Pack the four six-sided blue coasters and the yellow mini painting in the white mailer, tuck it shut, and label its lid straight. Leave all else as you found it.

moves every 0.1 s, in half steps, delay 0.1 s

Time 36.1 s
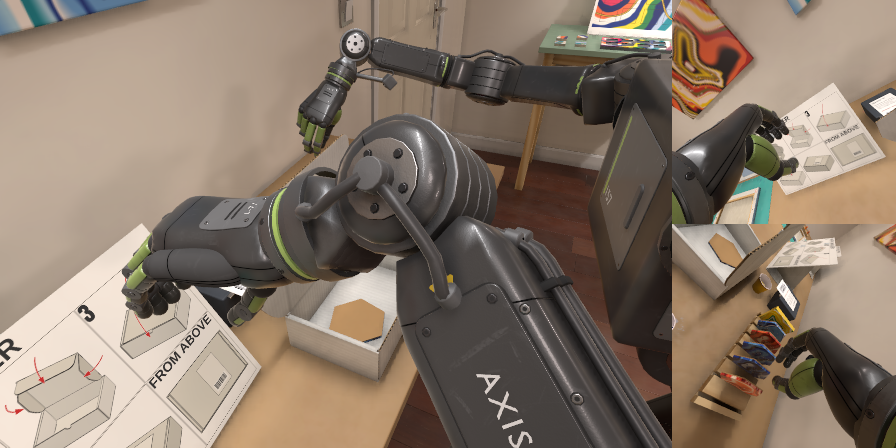C537 R480614469473595513454499411020t515530625i524564625m506564625r490540566l479539560e575581474 L467568311465593512588537470040t515481624i521426625m504425626r488425622l472423609e536566236

R480516486
hold
hold
hold
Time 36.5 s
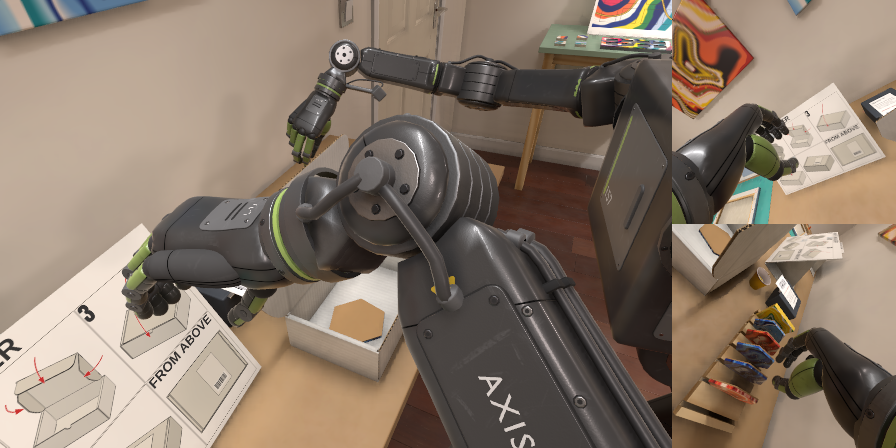C537 R476617467472595514453500412020t515530625i524564625m506564625r490540566l479539560e570582471 L468568311464593512588537470040t515481624i521426625m504425626r488425622l472423609e536566236

R502520501
R502538501
R501548503
R501546503
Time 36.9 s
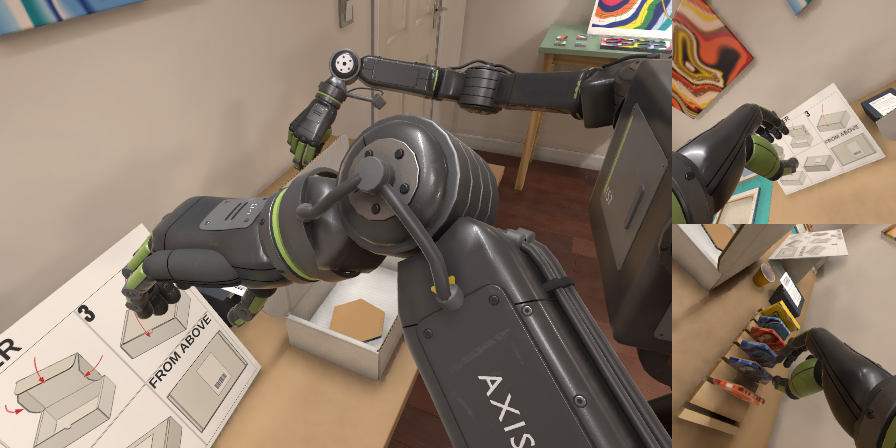C537 R476623467472595514453500412020t515530625i524564625m506564625r490540566l479539560e570584470 L467568311465593512588537470040t515481624i521426625m504425626r488425622l472423609e536566236

R504542501
R504534501
R502530501500500500500
R503526499
